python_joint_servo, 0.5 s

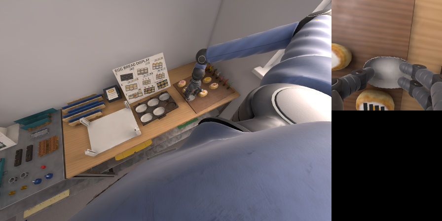R joints 83 76 -115 114 -61 -15 34, 521 -536 54, 0 0 -100, -1 100 0, 44, tips 0 -34 176, 15 33 177, -15 32 178. Torso joints 910. Base. Head -31 60. Camera 113 -44 859, 43 -25 -87, -51 -86 0
arm.servo_j([1.442, 1.324, -2.015, 1.988, -1.058, -0.257, 0.595])
arm.gripper.move(0.044)
arm.move_thumb(0.000, -0.034, 0.176)
arm.move_index(0.015, 0.033, 0.177)
arm.move_middle(-0.015, 0.032, 0.178)
torso.move(0.910)
base.move(0.000, 0.000, 0.000)
head.move(-0.535, 1.049)

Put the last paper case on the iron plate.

arm.servo_j([1.469, 1.341, -1.989, 2.015, -1.114, -0.241, 0.613])
arm.gripper.move(0.094)
arm.move_thumb(0.000, -0.064, 0.176)
arm.move_index(0.015, 0.062, 0.177)
arm.move_middle(-0.015, 0.062, 0.178)
